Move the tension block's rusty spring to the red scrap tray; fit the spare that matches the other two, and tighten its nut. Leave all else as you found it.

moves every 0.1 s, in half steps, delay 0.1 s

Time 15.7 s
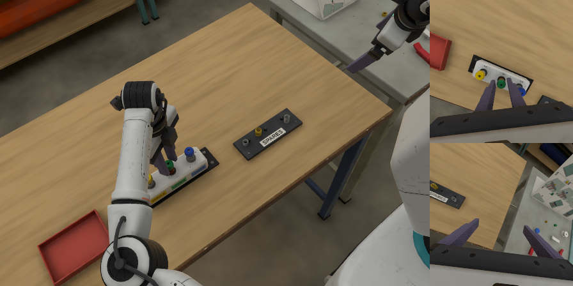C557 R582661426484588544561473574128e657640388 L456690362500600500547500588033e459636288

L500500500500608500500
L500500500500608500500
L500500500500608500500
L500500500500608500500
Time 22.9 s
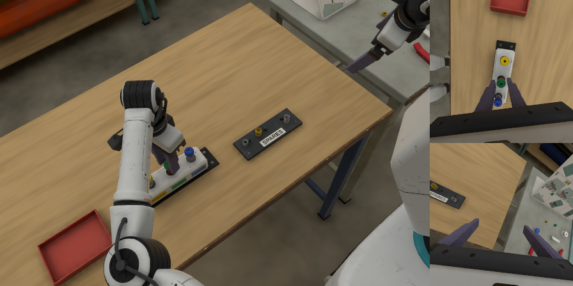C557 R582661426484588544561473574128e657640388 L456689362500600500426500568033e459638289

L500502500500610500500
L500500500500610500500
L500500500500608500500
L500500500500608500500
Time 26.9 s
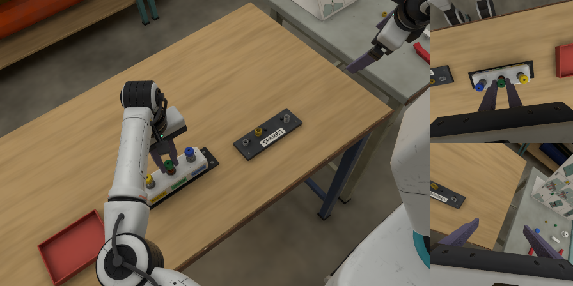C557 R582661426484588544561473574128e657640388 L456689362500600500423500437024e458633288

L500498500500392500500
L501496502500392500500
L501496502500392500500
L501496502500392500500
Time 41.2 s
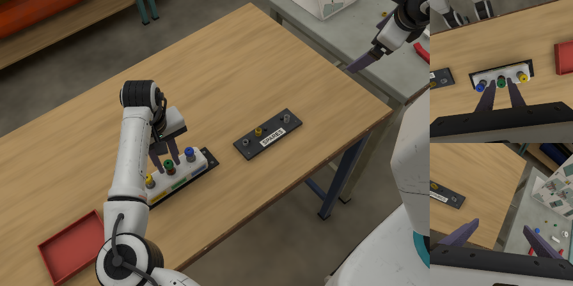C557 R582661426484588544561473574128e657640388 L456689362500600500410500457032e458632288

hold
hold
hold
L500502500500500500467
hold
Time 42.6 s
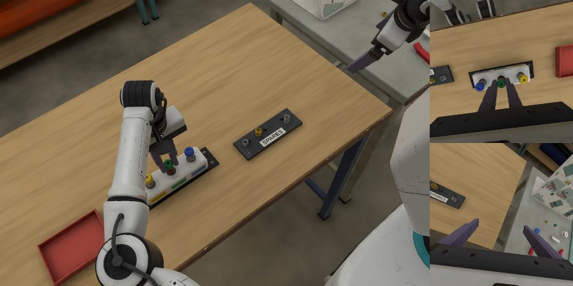C557 R582661426484588544561473574128e657640388 L456689362500600500430500429023e458632288

L500496500500392500500
L500496500500392500500
L501496502500392500500
L501496502500392500500
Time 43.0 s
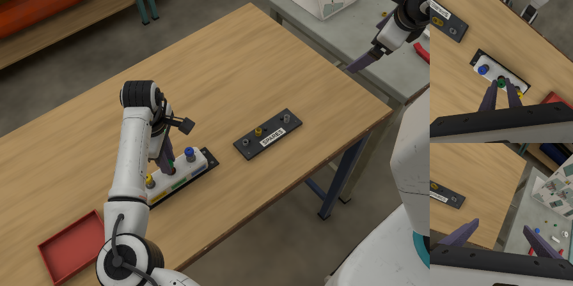C557 R582661426484588544561473574128e657640388 L456689362500600500493500400023e458633288

L501496502500392500500
L501496502500390500500
L501496502500390500500e501506504
L501496502500392500500
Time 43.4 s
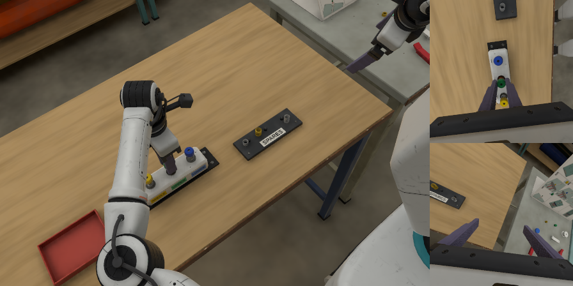C557 R582661426484588544561473574128e657640388 L456689362500600500568500427023e458633288

L500496503500392500500
L500496503500392500500
L500496503500392500500
L500496503500392500500
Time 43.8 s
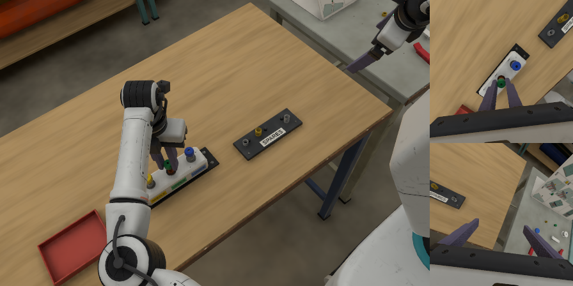C557 R582661426484588544561473574128e657640388 L456689362500600500600500499023e459634288

L500496503500392500500
L500496503500392500500
L500496503500390500500
L498496501500390500500
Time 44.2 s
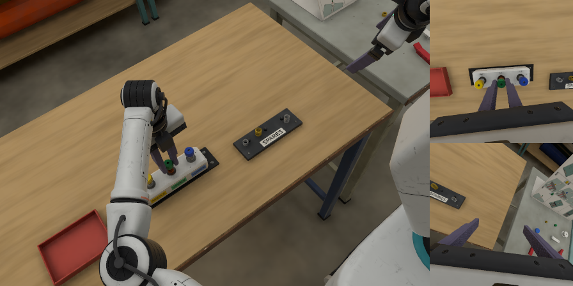C557 R582661426484588544561473574128e657640388 L456689362500600500562500579023e459635289

L498496501501392502500
L498496501501392502500
L498496501500392500500e503510500
L498496501500392500500
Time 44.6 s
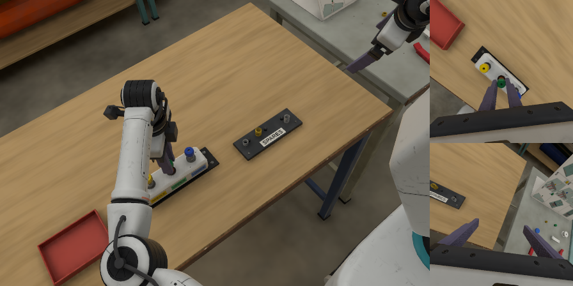C557 R582661426484588544561473574128e657640388 L456689362500600500495500600023e459636289

L498496501501392502500
L498498501501392502500
L500502500500392500500
L500502500499416498500
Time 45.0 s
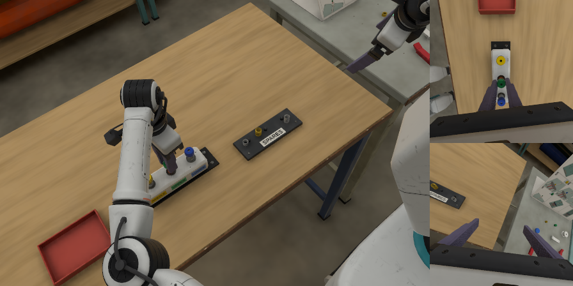C557 R582661426484588544561473574128e657640388 L456688362500600501424499565023e459638289

L500502500500458500500
L500500500
hold
hold
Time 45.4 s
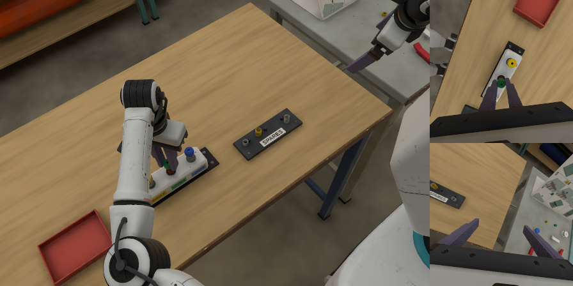C557 R582661426484588544561473574128e657640388 L456688362500600501405499531023e459638289

L500484500499508498500
L502466499500518500500
L506460492500526500500
L512466483500532500500
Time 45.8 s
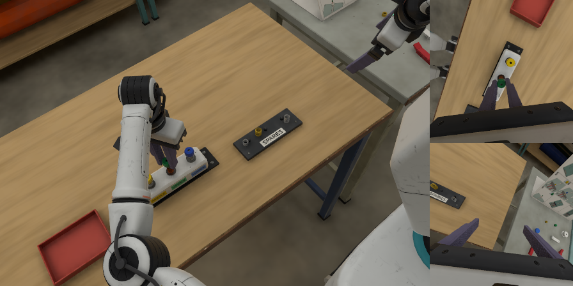C557 R582661426484588544561473574128e657640388 L456685362500600500407500537023e459636289

L520480473500536500500e483482473
Re502494499 L526490466500538500500e479478462
Re500496500 L528498462499536498500e479480462
L528502462499536498500e482482463
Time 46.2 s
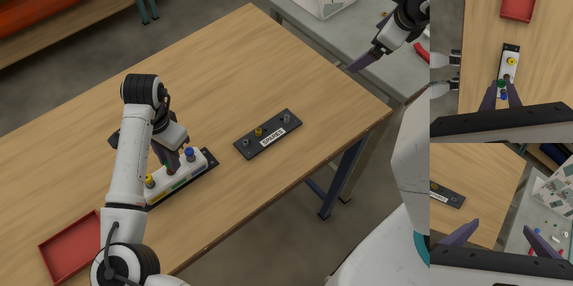C557 R582661426484588544561473574128e657639388 L460680357499600501420499560023e456632284

L525508467499536498500e486484467
L521514472499536498500
L519522476499536498500
L515528480500536500500
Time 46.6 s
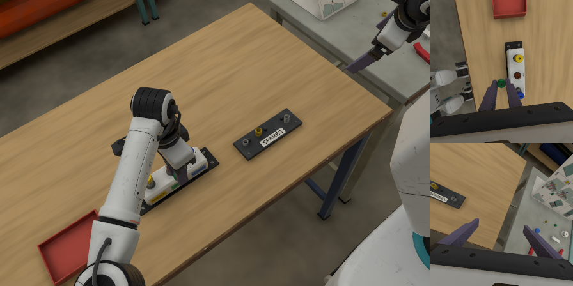C557 R583661426484588544561473574128e657640388 L465682349500600500439500580023e453630277

L511538485500536500500
L507544489499536498500
L503550495499536498500
L502552499500536500500
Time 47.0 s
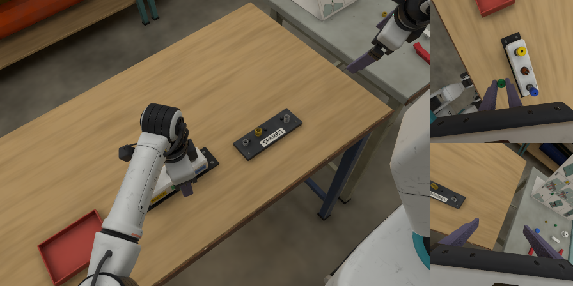C557 R582661426484588544561473574128e657640388 L468690346500600500464500593023e451634274

L502554499501536502500
L500554500501534502500
L500550500502530499500
L500546500500524500500
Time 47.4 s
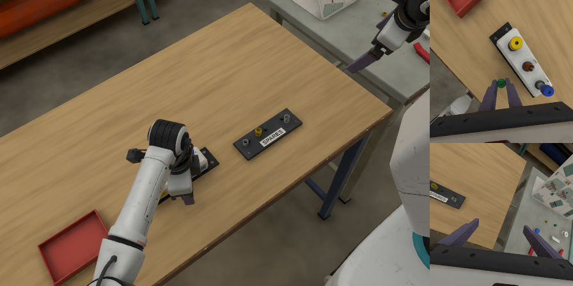C557 R582661426484588544561473574128e657640388 L468701346500600500490500599023e451639273

L499534498500512500500
L500522500
hold
L500502500
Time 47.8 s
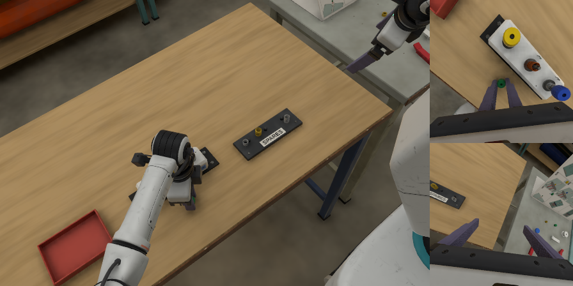C557 R582661426484588544561473574128e657640388 L468709346500600500501500600023e451643272

hold
hold
L500500500500502500514
L500500500500502500512
hold
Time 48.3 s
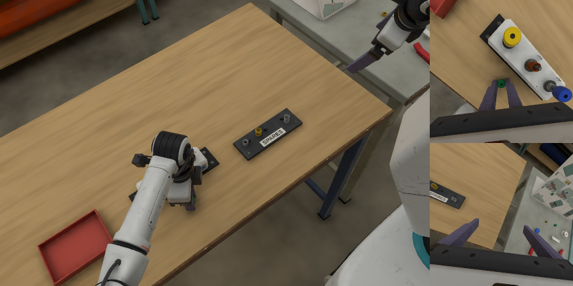C557 R582661426484588544561473574128e657640388 L468709346500600500501500600023e451643272

hold
hold
hold
L500490500
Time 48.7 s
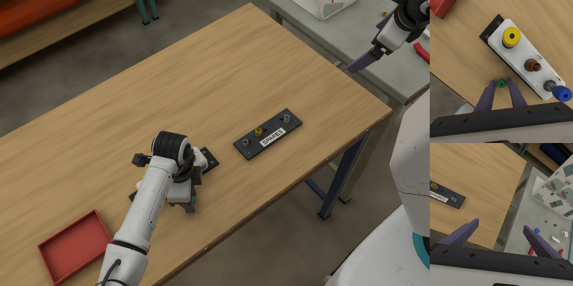C557 R582661426484588544561473574128e657640388 L468709346500600500501500600035e451643272

L500474500
L498456501502508506500
L497448503506522511500
L495442504509530514500
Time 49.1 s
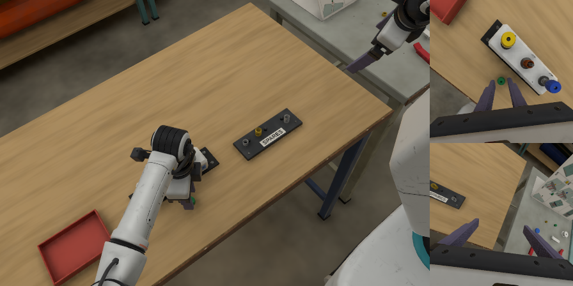C557 R582661426484588544561473574128e657640388 L468702346498600502506498600035e451640272

L494436505508532516500
L494436508508532516500
L490442510508532516500
L487452513508532516500
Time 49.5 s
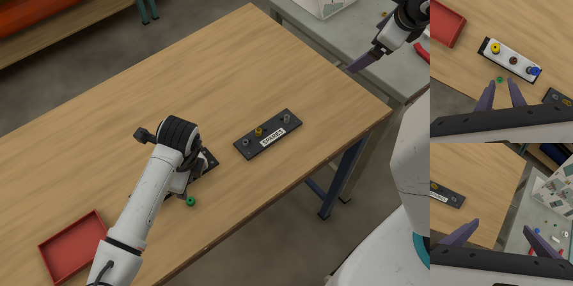C557 R582661426484588544561473574128e657640388 L467689347487599511530494595035e450634270

L486460517508532516500
L485468523507532515500
L482476525509532514500
L479486531510532515500
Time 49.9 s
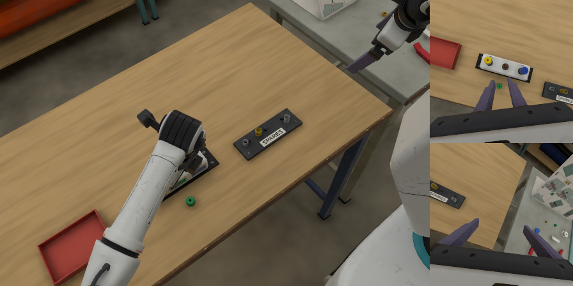C557 R582661426484588544561473574128e657640388 L464681351480596521553493584035e450630269

L472494536508532516500
L472504538508532516500
L475514536510532515500e496504485
L480524527510532515500e495510481
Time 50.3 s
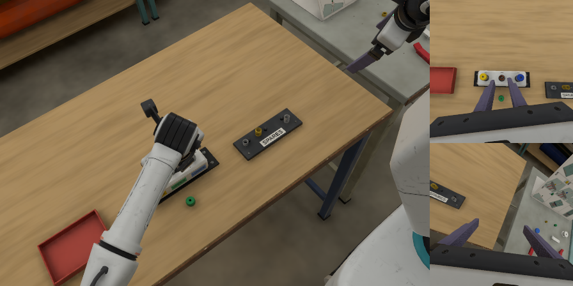C557 R582661427484588544561473574128e657640388 L458680359475591533573495568035e449630268

L488532520511532517500
L493542514509526514500
L498544507505516506500
L498540501
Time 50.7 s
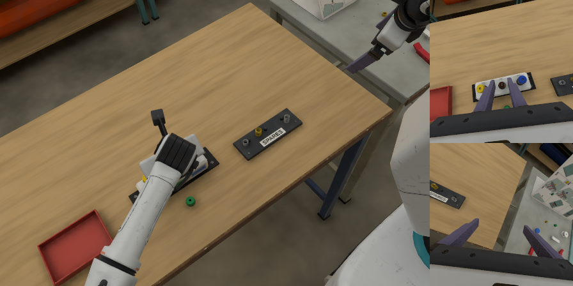C557 R582661426484588544561473574128e657639388 L456688363474586544586500551035e448634263

L500528500
L502514499
L502506499
hold
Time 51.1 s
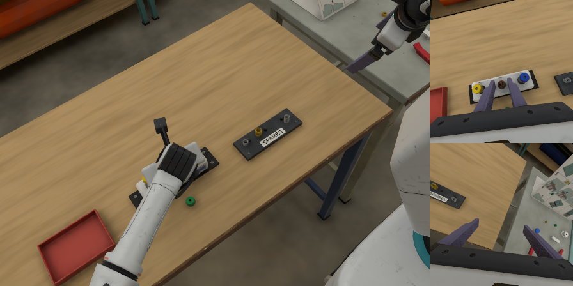C557 R582661426484588544561473574128e657639388 L456693363475586544586499550035e448637262

hold
hold
L500500500500500500465
hold
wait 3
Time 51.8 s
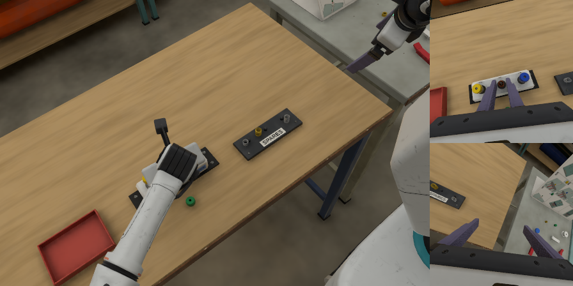C557 R582661426484588544561473574128e657639388 L456693363475586544586499550016e448637262

hold
L500490500
L500472500
L500454500
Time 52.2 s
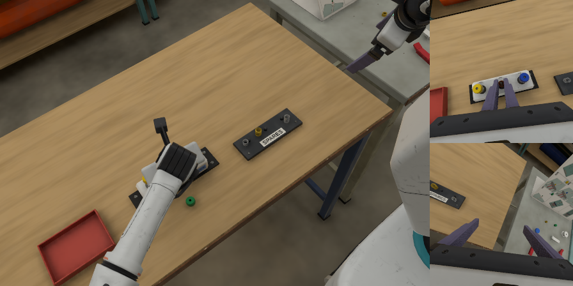C557 R582661426484588544561473574128e657639388 L456692363475586545586499550015e448637262

L499444498500498500500
L484440490498492501500
L462446472498486501500
L441460453500484500500
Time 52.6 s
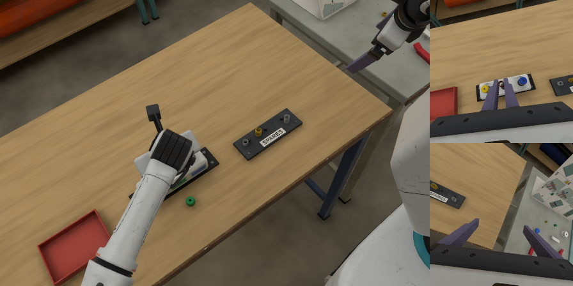C557 R582661426484588544561473574128e657639388 L453680362472586543584500554015e448632262

L425482440500484500500e493490441
Re498504501 L418498435500484500500e494496435
L415502435500484500500
L415500435500484500500
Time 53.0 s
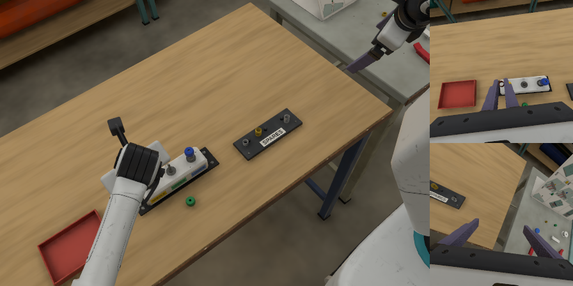C557 R582661426484588544561474574128e657639388 L437676349468586540577500563015e446630251

L417500434500484500500
L418502435498484501500
L418504435498484501500
L419516437500482500500
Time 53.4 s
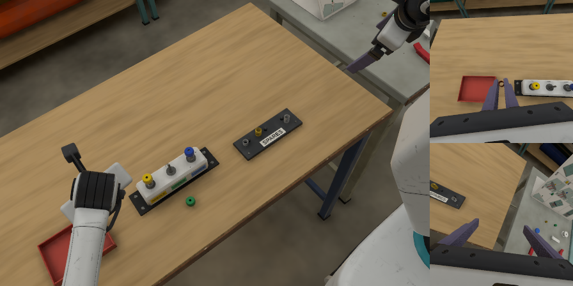C557 R582661426484588544561473574128e657640388 L418676335463586535569500572015e447631238

L425534440500480500500
L438554450500480503500
L455568464500482503500
L475570479500486500500e501508494
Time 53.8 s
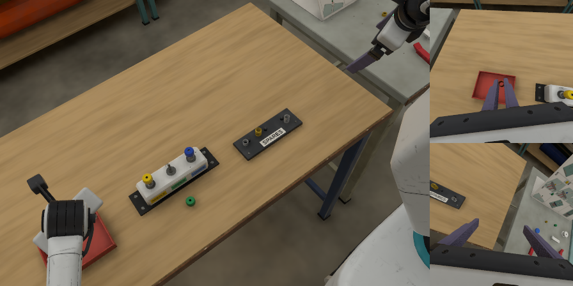C557 R582661426484588544561473574128e657640388 L403685323458586530558500581015e448634231

L490558490500490500500e500504500
L496538495501492502500e500508503
L502522499500496500500
L500508500
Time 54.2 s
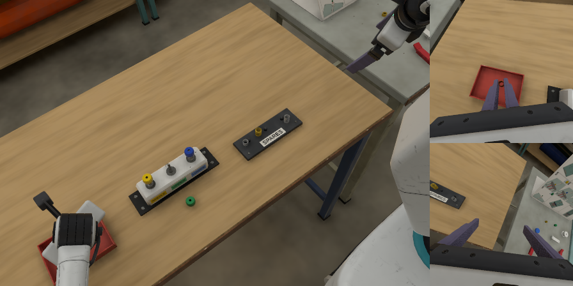C557 R582661426484588544561473574128e657640388 L401696321456586527552500585015e448636230

hold
hold
hold
L500512500
L500528500
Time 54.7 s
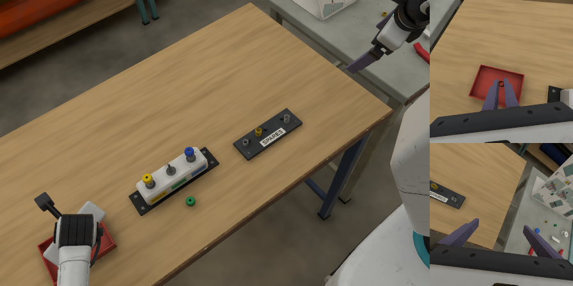C557 R582661426484588544561473574128e657640388 L401697321456586527552500585015e448636230

L501536502
L501534502
L500526500
L500516500
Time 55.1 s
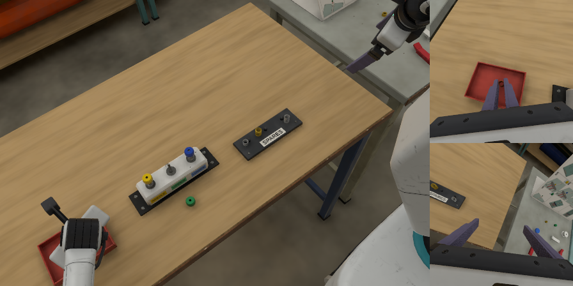C557 R582661426484588544561473574128e657640388 L401704322456586527552500585015e448638231

hold
L500502500
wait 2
L500500500500500500520
hold
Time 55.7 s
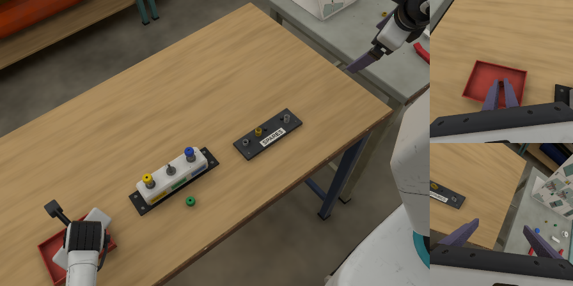C557 R582661426484588544561473574128e657640388 L401706322456586527552500585015e448639231

hold
hold
hold
hold
L500490500
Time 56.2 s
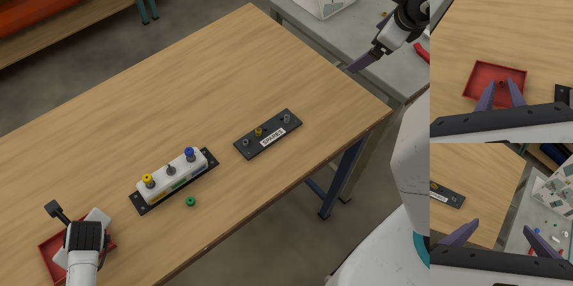C557 R582661426484588544561473574128e657640388 L401706322456586527552500585035e448639231

L500472500
L500450500500502500500
L503430503500506500500
L516418513500510500500
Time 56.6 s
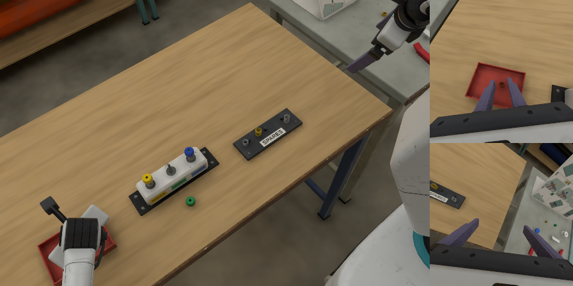C557 R582661426484588544561473574128e657640388 L401700322456586527553500585035e448638230

L535416523500514500500
L555430535500516500500
L573454548500514500500
L583476556499512498500e493488539
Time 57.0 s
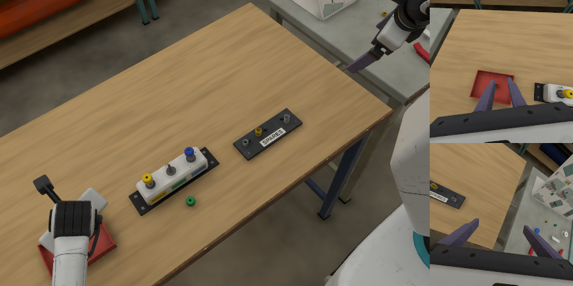C557 R582661426484588544561473574128e657640388 L408683326459585532561500579035e448634231

L587492558499512498500e493490542
L590498558500512500500e494494543
L590502558500512500500e495498551
L588500560500512500500e497498559
